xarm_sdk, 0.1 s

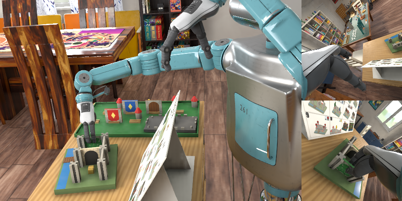R 571 -385 78, 0 5 -100, 39 92 5, 6, tips 15 36 124, 21 57 125, 4 57 125. L 434 98 475, 0 0 -100, -100 0 0, 96, tips 15 12 123, 21 -106 124, 4 -106 125. Base. Camera 859 812 734, -38 -84 -40, -89 44 -8
right.set_servo_cartesian([571.0, -384.6, 78.0, 177.2, -1.1, 157.0])
right.set_gripper_position(55)
right.move_thumb(15.2, 35.8, 124.2)
right.move_index(21.0, 56.8, 125.4)
right.move_middle(4.0, 57.2, 124.8)
left.set_servo_cartesian([433.5, 98.4, 474.5, 179.9, 0.1, -90.0])
left.set_gripper_position(850)
left.move_thumb(15.2, 12.0, 123.1)
left.move_index(21.2, -105.7, 124.2)
left.move_middle(4.1, -106.2, 125.3)
base.move(0.0, 0.0, 0.0)

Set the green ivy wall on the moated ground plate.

right.set_servo_cartesian([569.8, -386.5, 96.0, 177.1, -1.1, 157.0])
right.set_gripper_position(127)
right.move_thumb(15.2, 30.8, 124.2)
right.move_index(21.0, 62.8, 125.4)
right.move_middle(4.0, 62.2, 124.8)
left.set_servo_cartesian([433.4, 98.6, 474.5, 179.9, 0.1, -90.0])
base.move(-0.1, -0.2, 0.0)
